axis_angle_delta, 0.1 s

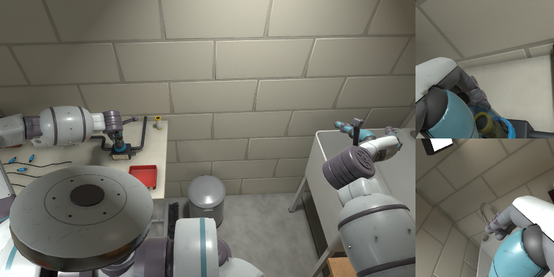R 379 -679 570, 91 -12 -40, -17 -98 -8, 119, tips 21 -14 152, 30 130 154, 6 130 155. L 762 190 121, -1 -2 -100, -83 -56 1, 42, tips 22 -26 153, 31 -90 154, 6 -87 153. Base. Camera -195 -202 1205, 66 -3 -75, -4 -100 0

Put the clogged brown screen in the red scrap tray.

right position: 0.0 0.0 0.0; rotation: 0.11 -0.37 0.92 0.1
left position: 0.1 -0.1 0.4; rotation: 0.03 0.02 1.00 27.1; gripper: 2.7; thumb: 0.6 -3.7 -1.1; index: -0.1 2.5 -0.7; middle: 0.0 0.9 -0.2
base: 0.0 0.0 0.0
